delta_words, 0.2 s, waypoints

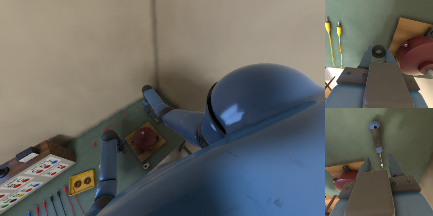R -105 855 581, 0 100 0, 77 0 64, 52. L -286 861 247, 1 100 0, 76 -1 64, 39. Base. Camera 960, 0 83 56, 100 0 0

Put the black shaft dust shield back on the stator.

R right 1 up 46 near 1 tipaway 0 L right 63 up 50 away 37 tipleft 1 close 4 B500500500
